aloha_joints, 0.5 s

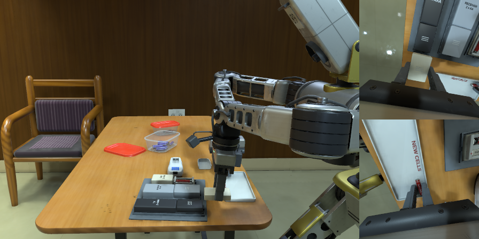R joints 97 47 -105 129 -92 79 -1, 326 -148 20, 0 0 -100, 99 -13 0, 14. L joints 99 31 -99 111 91 -82 71, 405 75 65, 10 -2 -99, -16 -99 0, 45. Torso joints 228. Base. Camera 593 825 438, -11 -97 -23, -99 12 0
[1.736, 0.533, -1.721, 1.940, 1.583, -1.424, 1.241, 0.41, 1.701, 0.816, -1.839, 2.253, -1.609, 1.376, -0.016, 0.13, 0.228, 0.000, 0.000, 0.000]

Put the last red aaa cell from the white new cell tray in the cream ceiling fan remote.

[1.735, 0.533, -1.721, 1.939, 1.583, -1.424, 1.241, 0.32, 1.699, 0.816, -1.840, 2.252, -1.611, 1.374, -0.017, 0.08, 0.228, 0.000, 0.000, 0.000]
